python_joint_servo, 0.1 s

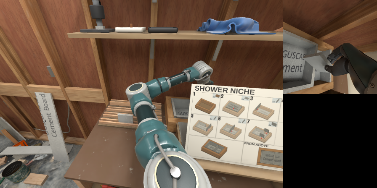R joints 81 51 81 93 -70 -68 -51, -33 -744 217, -30 5 -95, -15 -99 -1, 9, tips 15 35 125, 21 58 126, 4 59 125, -13 53 122, -27 54 109. Torso joints 714. Base. Head -66 33. Camera 87 -88 595, 34 -76 -55, -91 -41 0
arm.servo_j([1.421, 0.883, 1.420, 1.625, -1.223, -1.190, -0.885])
arm.gripper.move(0.009)
arm.move_thumb(0.015, 0.035, 0.125)
arm.move_index(0.021, 0.058, 0.126)
arm.move_middle(0.004, 0.059, 0.125)
arm.move_ring(-0.013, 0.053, 0.122)
arm.move_little(-0.027, 0.054, 0.109)
torso.move(0.714)
base.move(0.000, 0.000, 0.000)
head.move(-1.152, 0.576)

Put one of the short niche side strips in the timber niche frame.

arm.servo_j([1.418, 0.912, 1.424, 1.584, -1.224, -1.176, -0.876])
arm.gripper.move(0.000)
arm.move_thumb(0.016, 0.042, 0.123)
arm.move_index(0.021, 0.053, 0.125)
arm.move_middle(0.004, 0.058, 0.126)
arm.move_ring(-0.013, 0.052, 0.122)
head.move(-1.151, 0.577)
